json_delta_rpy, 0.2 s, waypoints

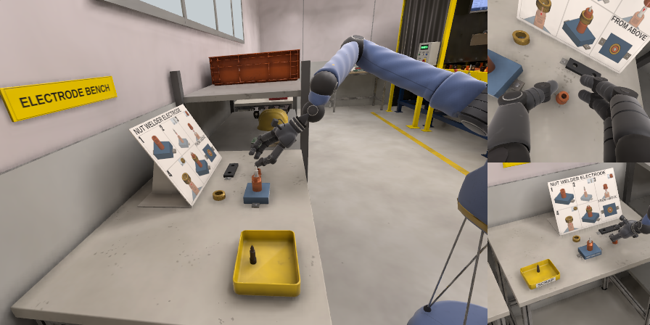R 837 -282 74, 78 -1 -63, 20 -94 27, 38, tips 0 -31 177, 15 30 178, -15 29 178. Base. Camera 813 608 425, 8 -92 -38, -100 -6 -8

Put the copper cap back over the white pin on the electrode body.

{"arm": {"position": {"x": 1.2, "y": 0.2, "z": -15.6}, "rotation": {"roll": 0.3, "pitch": -0.4, "yaw": -0.5}, "grip": 0.22, "thumb": {"thumb_x": 0.0, "thumb_y": 4.0, "thumb_z": -1.0}, "index": {"index_x": 0.0, "index_y": -3.0, "index_z": 0.0}, "middle": {"middle_x": 0.0, "middle_y": -2.0, "middle_z": 0.0}}, "base": {"forward": 0.0, "left": 0.1, "turn_left": 0.0}}
